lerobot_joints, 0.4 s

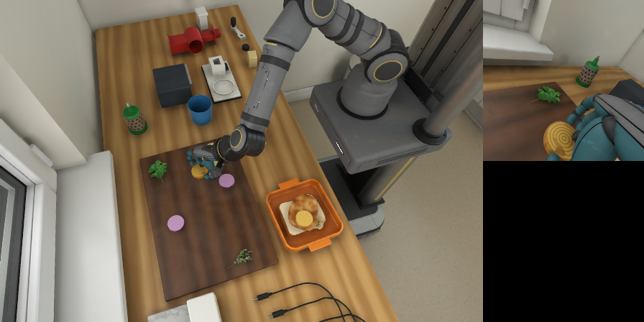R joints 18 50 44 101 83 -56 -32, 575 71 72, 30 17 -94, 50 -87 0, 27, tips 13 12 91, 13 67 91, 5 37 60. Torso joints 521. Base. Camera 584 506 800, -15 -51 -85, -96 29 0
{"j1.pos": 17.7, "j2.pos": 49.7, "j3.pos": 43.9, "j4.pos": 101.2, "j5.pos": 82.8, "j6.pos": -56.5, "j7.pos": -32.0, "grip.pos": 33, "thumb_x.pos": 13.3, "thumb_y.pos": 12.5, "thumb_z.pos": 90.6, "index_x.pos": 13.0, "index_y.pos": 67.1, "index_z.pos": 91.5, "middle_x.pos": 5.1, "middle_y.pos": 36.5, "middle_z.pos": 60.3, "t1.pos": 520.8, "forward.pos": 0.0, "left.pos": 0.0, "turn_left.pos": 0.0}

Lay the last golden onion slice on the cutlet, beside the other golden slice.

{"j1.pos": 18.4, "j2.pos": 39.8, "j3.pos": 51.4, "j4.pos": 122.7, "j5.pos": 78.7, "j6.pos": -57.4, "j7.pos": -20.2, "grip.pos": 32, "thumb_x.pos": 13.2, "thumb_y.pos": 13.3, "thumb_z.pos": 90.4, "index_x.pos": 13.0, "index_y.pos": 66.4, "index_z.pos": 91.3, "middle_x.pos": 5.0, "middle_y.pos": 36.5, "middle_z.pos": 60.8, "t1.pos": 520.9, "forward.pos": 0.0, "left.pos": 0.0, "turn_left.pos": 0.0}
